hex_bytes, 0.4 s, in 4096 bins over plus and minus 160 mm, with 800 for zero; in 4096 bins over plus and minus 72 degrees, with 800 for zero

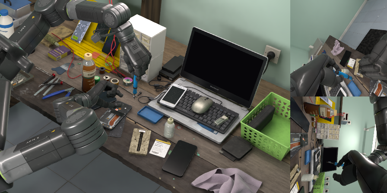R -15 1076 1295, 89 43 16, 0 -36 93, 12, tips 15 28 125, 15 66 125, 6 44 74, -10 41 66, -22 39 60. L 38 998 1331, 11 98 15, -63 -5 77, 3, tips 15 -34 124, 16 -58 126, 7 -45 62, -10 -43 56, -22 -42 51. Camera 1264, 4 63 77, 100 -7 0

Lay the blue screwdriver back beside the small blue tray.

6DE90976E78E733718E128008008008008008008008008008008008008008008008A97927847FC7E087DFFF800800800800800800800800800800800800800800800
